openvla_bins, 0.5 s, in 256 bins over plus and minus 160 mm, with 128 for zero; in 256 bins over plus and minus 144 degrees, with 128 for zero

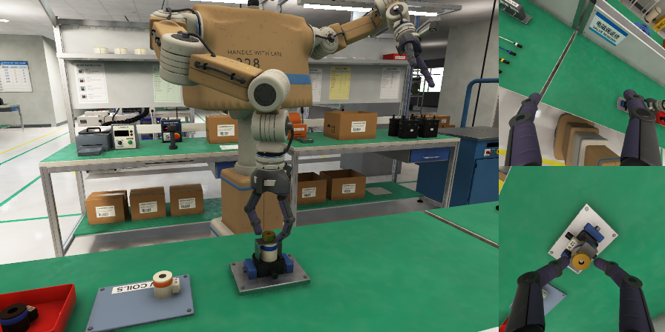R 43 146 673, 0 97 25, 80 15 -58, 37, tips 0 -27 146, 0 27 146. L 506 -271 894, 10 90 -42, -73 -21 -65, 126, tips 0 75 146, 0 -74 147. Base. Camera 419, 0 -97 -25

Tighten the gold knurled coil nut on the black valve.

128 128 128 128 77 115 77 128 129 128 128 128 128 128 128 128 128 128 128 255 128 128 128 128 128 128 128 128 128
